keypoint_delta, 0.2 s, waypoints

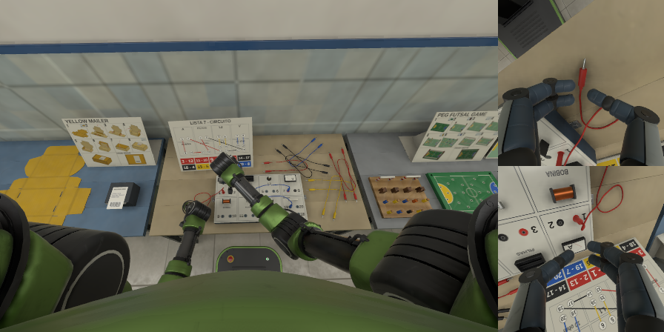R -105 862 375, -33 93 17, -94 -34 2, 19, tips 0 -19 145, 12 18 146, -12 18 147. L -255 973 232, 0 100 0, -83 0 56, 16, tips 0 17 130, 12 -16 131, -12 -16 131. Base. Head 0 62. Camera 1004, 0 88 47, 100 0 0

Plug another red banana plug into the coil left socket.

R500500500504501500496498500t500500500i500500500m500500500 L495524493496501504503501498t500500500i500500500m500500500 B500500500
